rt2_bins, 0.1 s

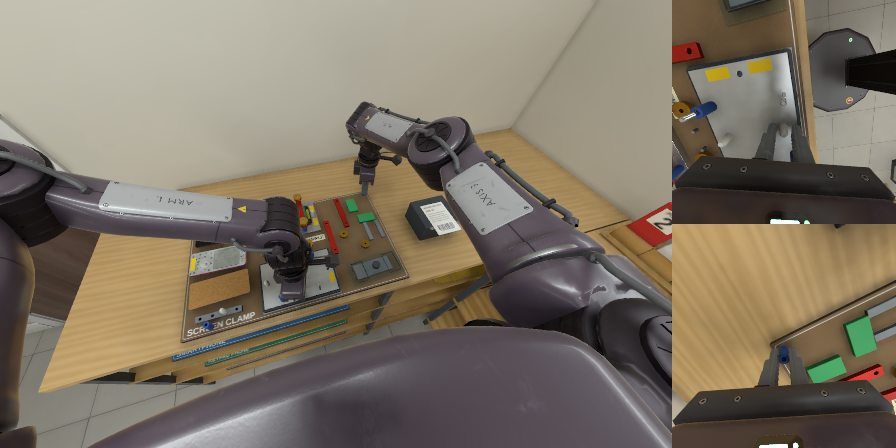R 660 -281 40, 0 0 -100, -92 38 0, 13. L 355 11 48, 0 0 -100, -97 25 0, 21. Base. Camera 128 -21 625, 57 -16 -81, -27 -96 0

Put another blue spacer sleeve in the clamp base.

0 126 128 130 128 128 128 255 128 130 140 128 128 128 207 128 128 128
